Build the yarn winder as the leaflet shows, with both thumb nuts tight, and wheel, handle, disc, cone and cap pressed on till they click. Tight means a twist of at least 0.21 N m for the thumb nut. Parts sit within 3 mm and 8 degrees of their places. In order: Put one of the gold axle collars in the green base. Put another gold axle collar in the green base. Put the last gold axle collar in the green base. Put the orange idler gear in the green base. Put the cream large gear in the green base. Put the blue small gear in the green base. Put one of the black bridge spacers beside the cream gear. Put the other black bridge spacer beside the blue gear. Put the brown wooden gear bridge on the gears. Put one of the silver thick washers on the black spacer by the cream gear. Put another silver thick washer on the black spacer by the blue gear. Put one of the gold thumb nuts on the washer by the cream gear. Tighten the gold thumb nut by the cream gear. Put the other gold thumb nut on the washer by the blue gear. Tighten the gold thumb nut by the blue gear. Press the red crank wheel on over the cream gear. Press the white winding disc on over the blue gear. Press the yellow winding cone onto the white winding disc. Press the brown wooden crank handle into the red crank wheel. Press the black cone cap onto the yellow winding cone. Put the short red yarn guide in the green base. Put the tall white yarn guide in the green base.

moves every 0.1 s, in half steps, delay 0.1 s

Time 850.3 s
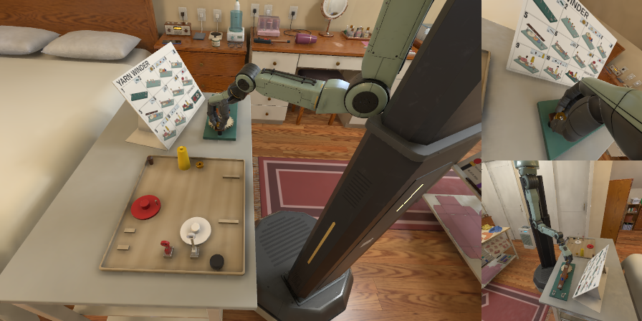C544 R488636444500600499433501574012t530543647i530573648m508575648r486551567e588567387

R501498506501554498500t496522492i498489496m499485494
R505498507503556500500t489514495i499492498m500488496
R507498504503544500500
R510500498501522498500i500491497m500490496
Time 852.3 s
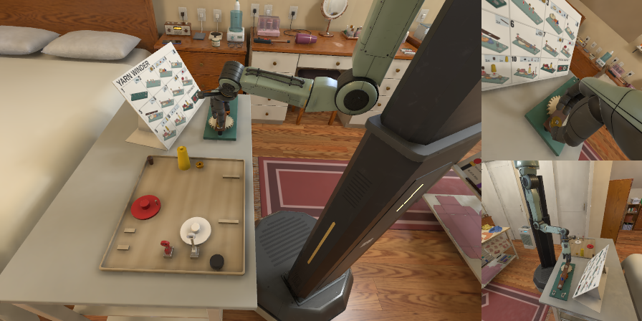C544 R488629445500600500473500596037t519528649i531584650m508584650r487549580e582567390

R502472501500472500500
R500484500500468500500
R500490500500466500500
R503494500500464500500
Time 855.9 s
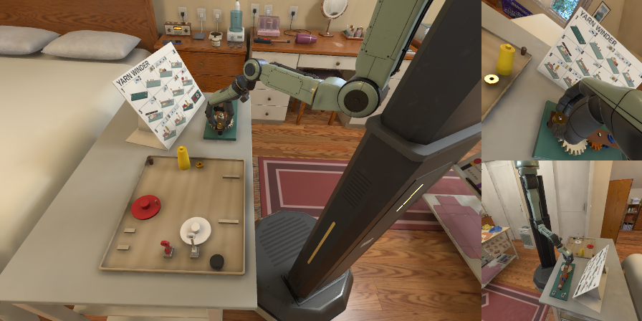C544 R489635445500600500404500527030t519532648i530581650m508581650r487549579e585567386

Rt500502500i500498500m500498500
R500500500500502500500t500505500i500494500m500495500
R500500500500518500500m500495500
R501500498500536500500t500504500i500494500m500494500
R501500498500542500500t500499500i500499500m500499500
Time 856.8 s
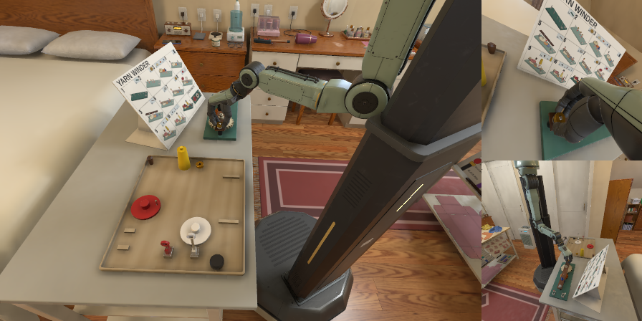C544 R489635444500600500422500562019t518537648i531575650m508576650r487549578e588567385

R502500501500544500500t506527490r500500497
R502498501501546498500t508527490r500500497
R502498501501550498500t510527490m499484493r500501497
R503498503500556500500t512527490r500501497
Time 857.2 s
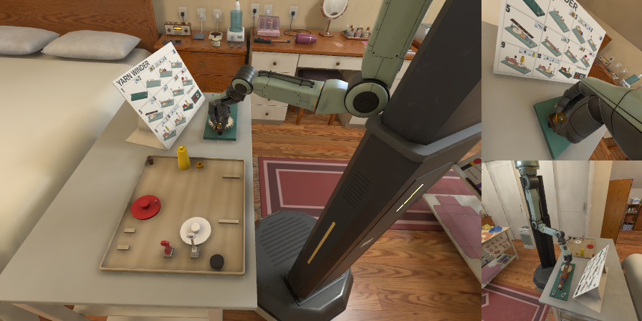C544 R489635444500600500446500584016t513539647i532572649m508577650r487549574e587567387

R503498503500558500500t515526491r500501497
R503498500498544499500
R498498499498522499500t517524491m500488495r500501497
Rt517524492m500490496
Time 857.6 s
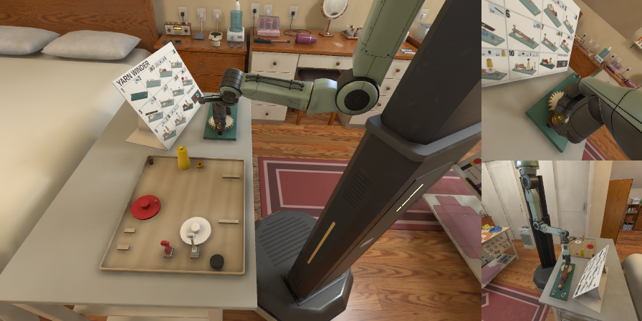C544 R489635444499600500481500598015t511540647i532574649m507573649r487550570e581567390

Rt518523492r500501498
Rt519523492m500490496r500501499
R498500499500518500500t519522492i496487495
R497500500500550500500t519522493i496487496m500491497
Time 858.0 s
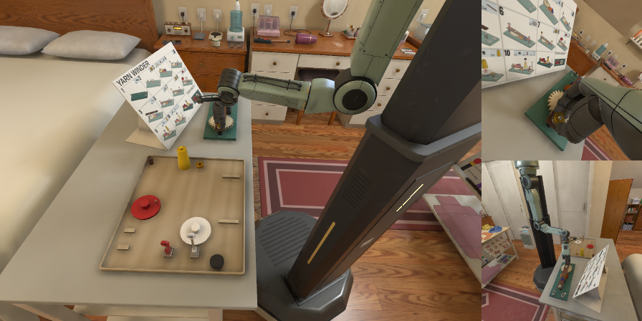C544 R489635444500600500483500599015t512539647i532574649m508574649r487551568e580567391

R496500499498572499500t520522493
R500500500500584497500t511523492m499489496
R503500500500582497500t507522492m499486494
R507500498497550497500t498518494i497489496m499482493
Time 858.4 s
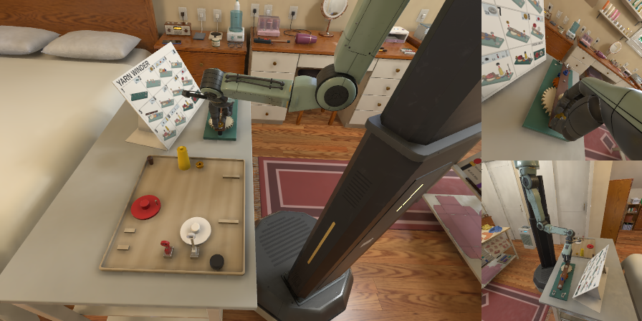C544 R488635445499600501531500595012t529543647i531570649m508577650r487551567e566566394

Rt491510497i498493497m500485494
R510502490t490507498
Ri499493498
Rt490503499i499494498m500487495
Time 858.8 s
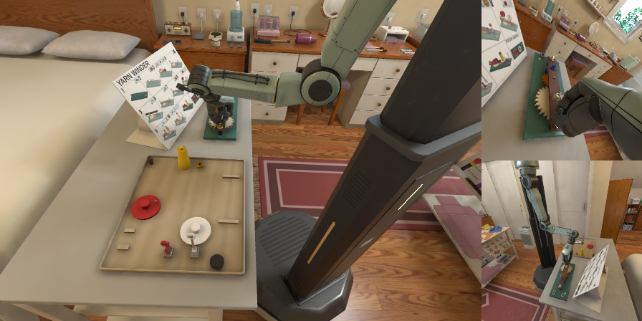C544 R488634446499600501551500586000t532554643i530568648m508576650r487551567e559565396

R508504491498500496500t493501500i500494499m500488496
Rt491495502i500500499m500493497r500499503
Rt489484504i501508501m499501498r500497508
R506506489t488477505i501514501m499506499r500499509
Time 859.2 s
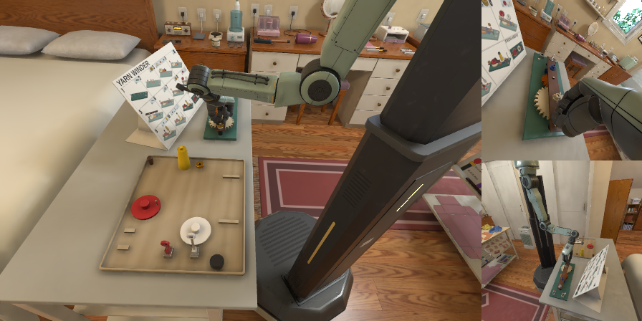C544 R488634446499600501551499586000t532553644i530568649m509576651r487551568e559565396

Rt487474505i500512501m500507499r500499507
Rt485472505r500499506
Rt489484501m500502500
R500500500t498498500
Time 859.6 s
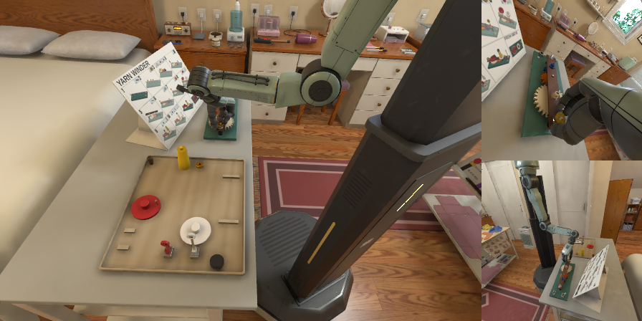C544 R489635444500600500551499586033t520529649i530582650m508582650r487549578e559565396

Rt502504500
Rt504507500
Rt502504500
hold
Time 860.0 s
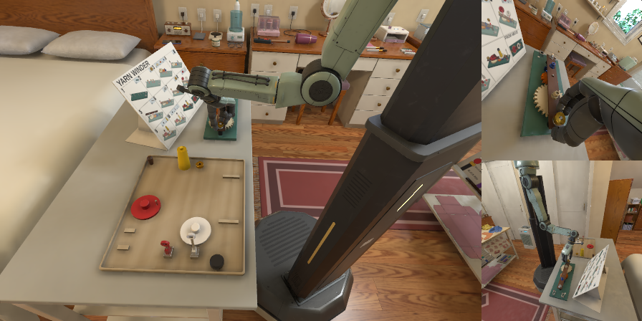C544 R489635444500600500551500586035t519528649i530582650m508583650r487548580e559565396

hold
R500502500
R500504500t500502500m500499500
Rt500505500i500496500m500495500
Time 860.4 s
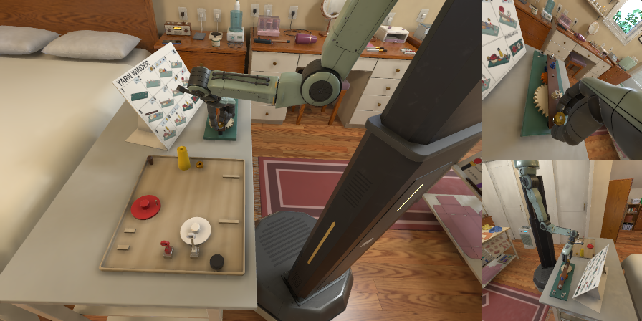C544 R489635444500600500551500586033t519530649i530582650m508583650r487548580e559565396

Rt500508500i500493500m500492500
Rt500505500i500491500m500495500
Rt500504500i500496500m500501500
Rt500501500i500501500m500498499
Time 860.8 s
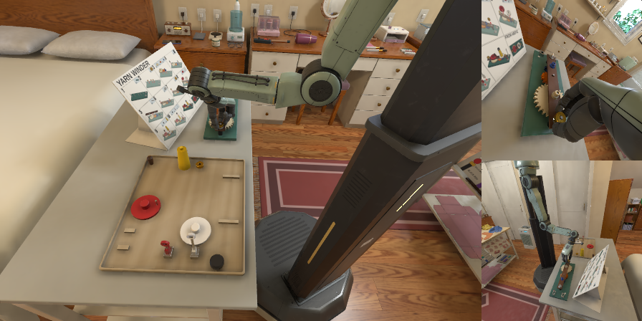C544 R489635445500600500551500586022t519536649i531575650m508578650r487548580e559565396

Rt501512497i499496499m500493498r500501498
R500500500t502521493i499491497m500488496r500500496
R500500500500504500500t502521493i499490497m500488496
R499500502500526500500t502521493i499489497m499487495r500500496
R499500502500548500500t502521493r500500497
R499500502500558500500t503522493i498490497m499487495r500500497
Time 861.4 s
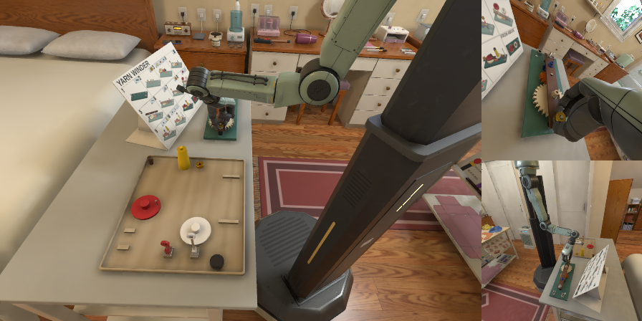C544 R489635444500600500558500581018t519538648i531574650m508577650r487548576e556564397

R499498502500556500500t506523492i498490496m500487495r500500497
R502498501498534499500t509525491i497489496m500485494r500501497
Rt512526490r500501497
Rt513526491i497491497r500501497
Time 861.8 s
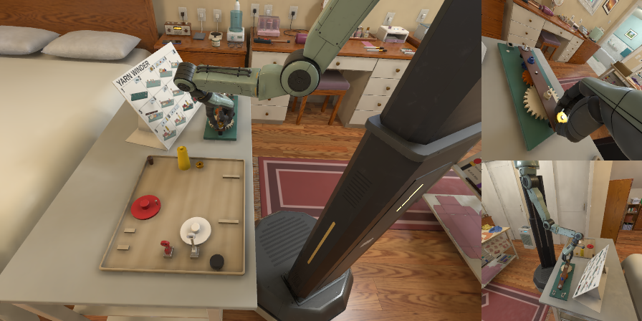C544 R488636445500600500583500556016t512539648i532572649m508577650r487549572e546561401

R503498497t514525492r500501497
Rt511519495i498493498m499488496
Rt504507498i499497499m500496498r500500501
Rt499500500i500500499m500501500r500499502
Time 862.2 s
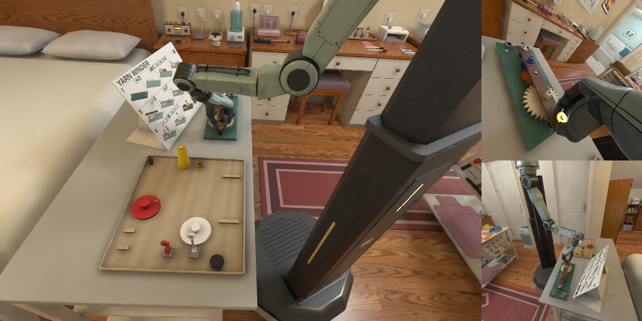C544 R488635445500600500583500556017t513539648i532572649m508578650r487550568e545561401

Rt500499500i500501500
hold
Rt501499500i499501500m500501500
Rt501498500i499502500m500503500
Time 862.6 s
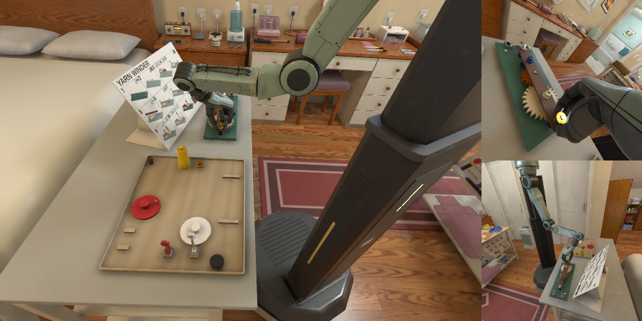C544 R488635445501600500583500555021t512537648i532575650m509579650r487549570e545561401

Rt503493500i499506500m500505500r500500503
Rt505493500i499507500m500503499r500499506
Rt505495500m500501499r500499507
Rt504499501i500502501m500499500r500500506
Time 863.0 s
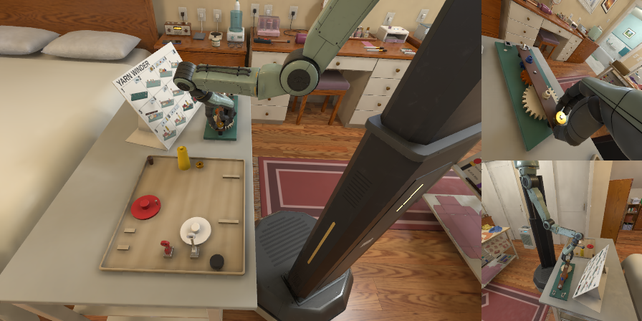C544 R488635445501600500583500555033t516530648i531582650m509583650r487548575e546561401

hold
Ri500499500
Rt501500500r500500501
hold
R500500500500494500500
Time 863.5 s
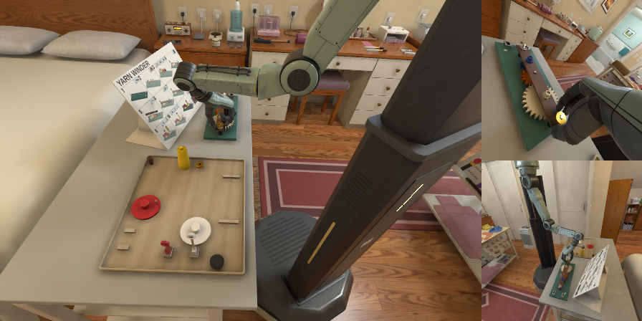C544 R488635445500600500583500555033t519530649i531582650m509582650r487549579e546561401

R500500500500462500500
R501500498499428502500
R505500497502440501500
R504498498502474501500
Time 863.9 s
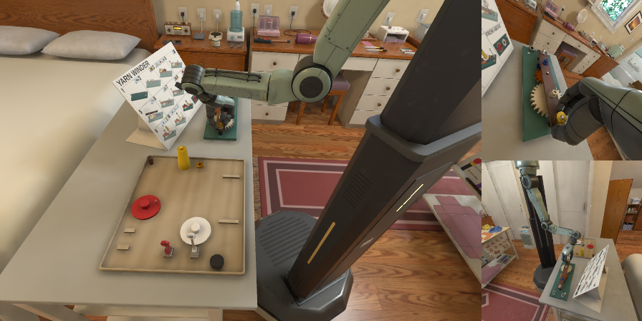C544 R489635444501600499560500580033t519530649i531582650m509582650r487549580e553563398

R500500500
Rt500501500m500499500
Rt500504500i500496500m500495500
Rt500505500m500494500
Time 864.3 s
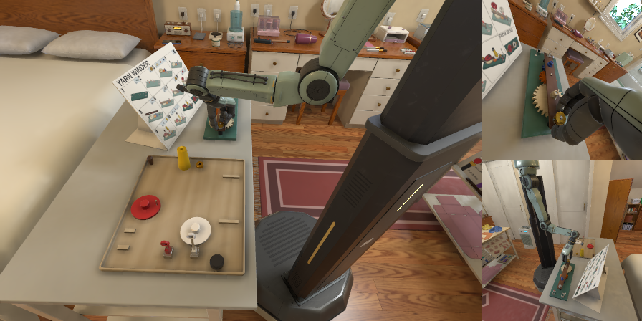C544 R488635445500600499556500583032t519530649i531582650m509582650r487549580e558564396

Rt500505500i500496500m500494500
Rt500504500i500495500m500499499
Rt500504500
Rt500499500i500495500
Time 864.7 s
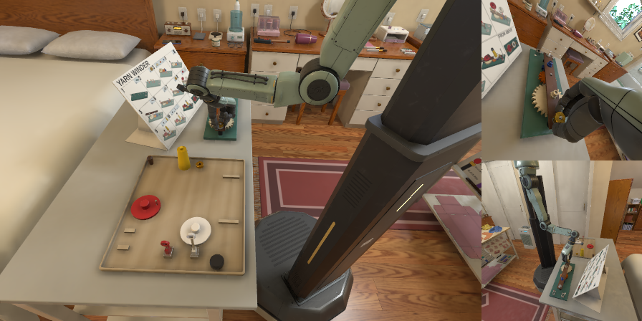C544 R489635444500600500556500583023t519536649i531577650m509578650r487549580e558564396

Rt501510497i499496498m499493498r500500499
Rt503524492i498490496m499485495r500500497
Rt503528490i498488495m499484494r500500496
Ri498488496
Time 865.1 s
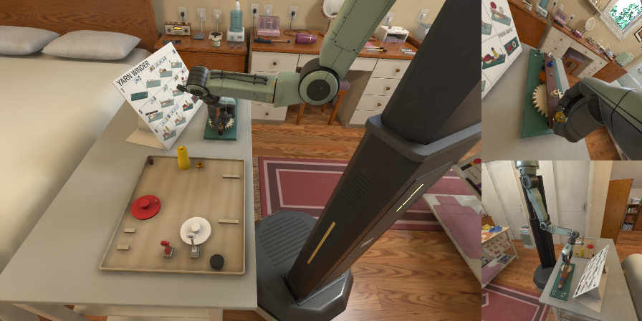C544 R489635444500600500556500583018t519538648i531575649m508576649r487549578e558564396

R501498498500510500500t503527490i498488496r500500497
R501498498500522500500t503528490i498487496r500500497
R503500497500530500500t504530488i497486495m499484494r500500497
R505500497500532500500t505534486i497484495m499482493r500501497
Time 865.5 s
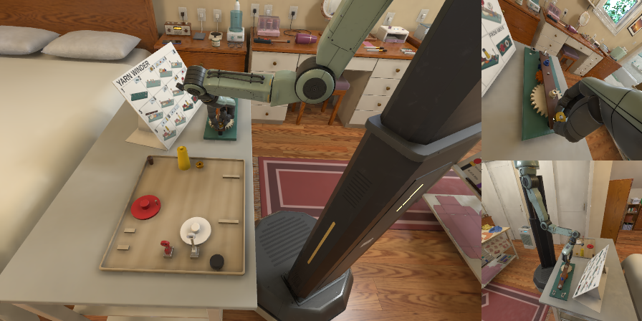C544 R489635444500600500564500577017t518539648i532574649m508576649r487549574e555564397

R505498497500522500500t507536485i496482494m499481492r500501497
R507498495498510499500r500501497
Rt510535484i496483493m499480491r500501497
R507500495
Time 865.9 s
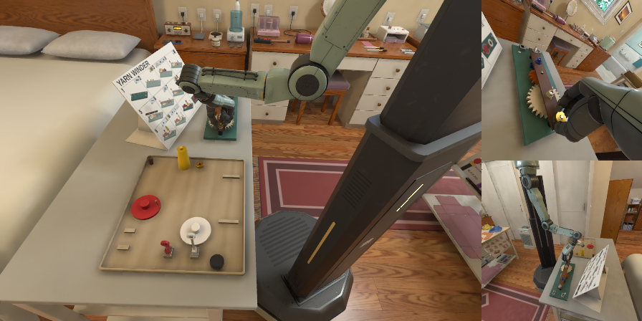C544 R488635444499600500573500568016t516540648i532574650m508576650r487550570e551563398

Rt509532487i496484494m499482492r500501498
Rt504515496i498493498m500492497r499500500
Rt500499500i500500501m501500500r500499501
Ri500501500m501501500
Rt500499500
Ri499500499m500501500
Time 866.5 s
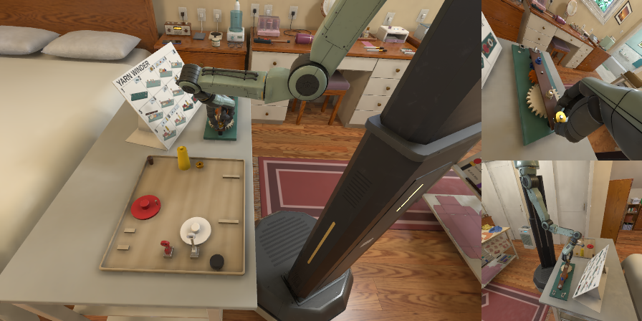C544 R489635444500600500573500568020t516538648i533576650m508577650r486550569e551563398

Rt500499500i499500499m500502500
Rt500494500i499503499m500505500r500500502
Rt502490500i499506500m500506500r500499506
Rt503492500i498507500m500504500r500499507
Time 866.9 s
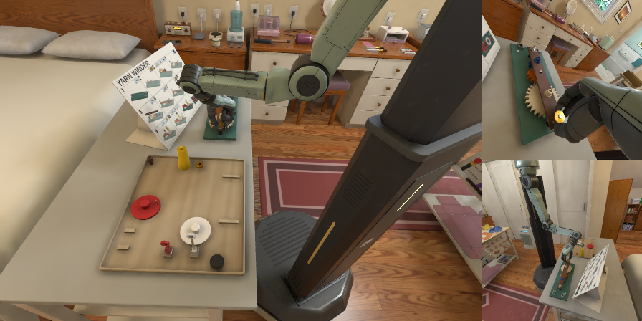C544 R489635444500600500574500567024t516536648i532579650m508579650r487550570e551563398

Rt503497501i499503501r500499507
Rr500500505
Ri500498500
hold
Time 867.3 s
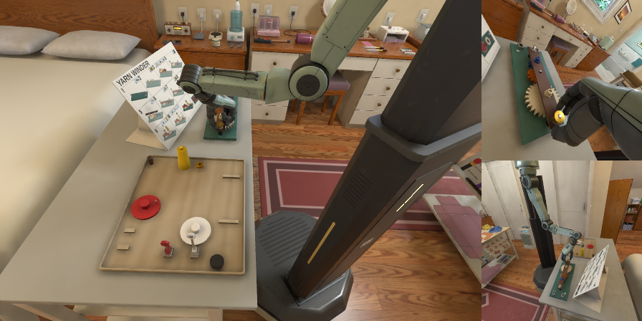C544 R489635444500600500574500567036t519529649i530584650m508583650r487548578e551563398

hold
R497500503500486500500
R496498505500466500500
R497500503500448500500
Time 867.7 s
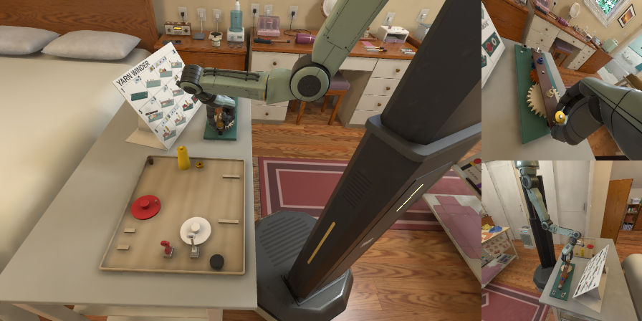C544 R489635444500600499568500573035t519529649i530583650m508583650r487549579e552563398

R500500500502440501500
R501500498502460501500
R501498498502486501500
hold
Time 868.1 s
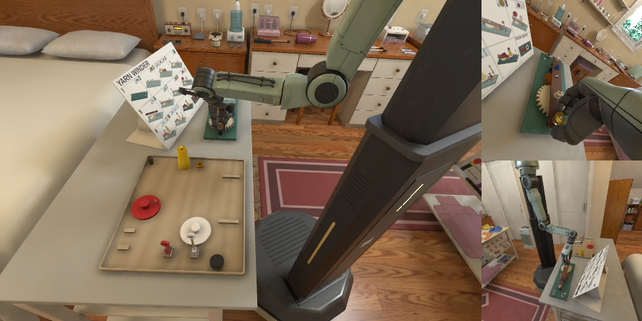C544 R489635444500600500540500591035t519529649i530583650m508583650r487549579e562565395

Rt501503500i500499500m500498500
Rt501506500i500495500m500495500
Rt500506500m500495500
Rt500506500i500495500m500495500
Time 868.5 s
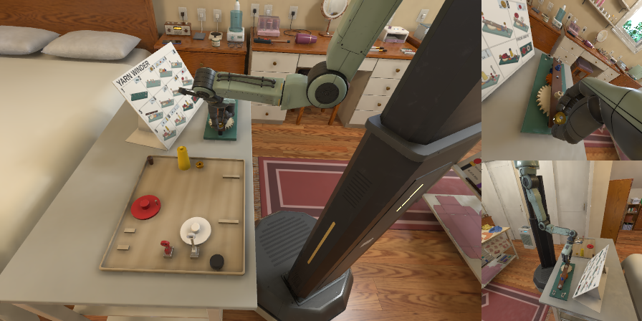C544 R489635444500600500540500592028t520533649i530580650m508580650r487549579e563566395

Rt500505500i500495500m500495500
Rt500505500i500495500m500499500
Rt500500499i500498500
Rt501515495i499494498m500492497r500500499
R500502500t503529489i498488495m499485493r500500496
